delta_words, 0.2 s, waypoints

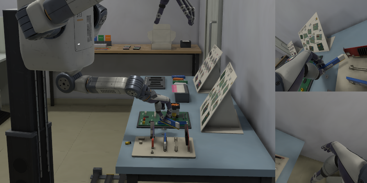R 122 94 1453, 0 100 0, 96 0 -29, 96, tips 15 -12 123, 21 106 124, 4 106 125, -13 107 122, -28 104 102. L 120 541 1812, 22 96 14, -80 26 -54, 2, tips 15 -39 124, 23 -56 125, 6 -56 125, -10 -42 56, -22 -41 51. Base. Camera 1431, 0 23 97, 100 0 0

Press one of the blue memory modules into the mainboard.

R down 1 L left 2 up 1 away 30 ccw 10 close 2t501484495i499507498m499507496r500500501l500500500 B500500500
